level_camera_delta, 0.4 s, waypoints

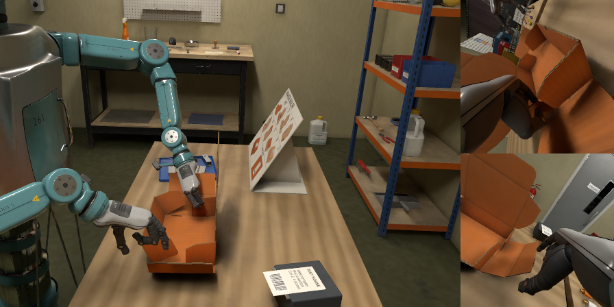R -164 533 760, 21 96 20, 98 -20 -5, 50, tips 15 2 125, 15 91 126, 6 43 75. L -66 623 1089, 41 91 0, -19 8 98, 0, tips 17 -37 106, 20 -50 108, 6 -45 62. Base. Camera 657, 1 38 93, 100 -4 0

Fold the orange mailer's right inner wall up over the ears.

R500542474506504495499t500500500i500500500m500500500 L500505501501500501500t504486493i504515487 B500500500
